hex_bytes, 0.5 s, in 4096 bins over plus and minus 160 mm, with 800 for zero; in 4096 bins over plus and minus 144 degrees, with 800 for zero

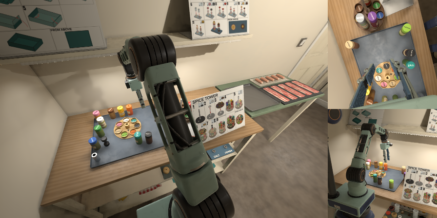R -137 497 604, 13 99 4, 30 0 -95, 54. Base. Head -20 43. Camera 1577, 0 68 73, 100 0 0

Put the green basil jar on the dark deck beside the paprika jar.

20881C8B37FF78D8099B3800800800800800
